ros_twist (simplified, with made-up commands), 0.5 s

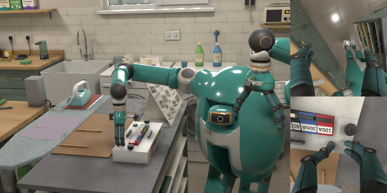R 394 -337 976, 1 -1 -100, 76 64 0, 28, tips 0 -23 145, 12 22 147, -12 22 147. L 408 306 1241, 0 0 -100, 0 -100 0, 126, tips 0 75 145, 12 -74 147, -12 -74 147. Base. Camera 1362 771 1647, -68 -67 -30, -69 72 -5

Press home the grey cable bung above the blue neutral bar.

right_twist: {linear: {x: -0.001, y: -0.001, z: 0.016}, angular: {x: 0.00, y: 0.00, z: 0.00}}
right_gripper: {position: 0.029}
right_thumb: {thumb_x: 0.000, thumb_y: 0.000, thumb_z: 0.000}
right_index: {index_x: 0.000, index_y: 0.000, index_z: 0.000}
right_middle: {middle_x: 0.000, middle_y: 0.000, middle_z: 0.000}
left_twist: {linear: {x: 0.000, y: 0.000, z: 0.000}, angular: {x: 0.00, y: 0.00, z: 0.00}}
left_gripper: {position: 0.126}
left_thumb: {thumb_x: 0.000, thumb_y: 0.000, thumb_z: 0.000}
left_index: {index_x: 0.000, index_y: 0.000, index_z: 0.000}
left_middle: {middle_x: 0.000, middle_y: 0.000, middle_z: 0.000}
cmd_vel: {linear: {x: 0.000, y: 0.000}, angular: {z: 0.000}}
